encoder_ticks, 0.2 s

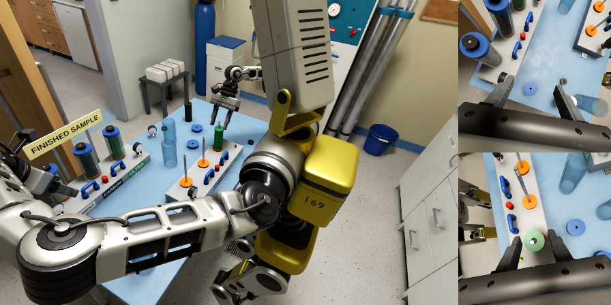R joints 92 74 -88 122 -68 72 -45, 359 -207 167, 0 47 -88, 100 0 0, 48. L joints 119 58 -122 71 -47 80 -73, 511 341 224, 8 -46 -88, -98 -17 0, 72. Torso joints 440. Base. Camera -17 498 717, 31 -69 -66, -88 -47 8
3092,2894,1045,3433,1272,2869,1533,48,3402,2704,665,2858,1515,2960,1212,72,440,0,0,2048

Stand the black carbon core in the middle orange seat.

3162,2883,1046,3383,1309,2914,1568,53,3401,2703,665,2857,1515,2959,1211,72,440,0,0,2048
